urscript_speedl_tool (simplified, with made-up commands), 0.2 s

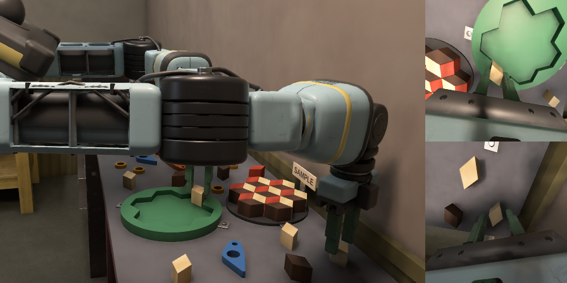R 234 363 633, 1 100 0, 73 0 69, 43. L -13 355 813, 0 100 1, -97 0 22, 26. Base. Camera 401, 1 30 95, 100 -5 0

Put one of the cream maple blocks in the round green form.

right: speedl(in_tool([-0.001, -0.002, 0.007, 0.00, 0.00, 0.00]), a=5)
right: rq_move(154)
left: speedl(in_tool([-0.004, -0.002, 0.017, 0.00, 0.00, 0.00]), a=5)
left: rq_move(203)
set_base([0.000, 0.000, 0.00])
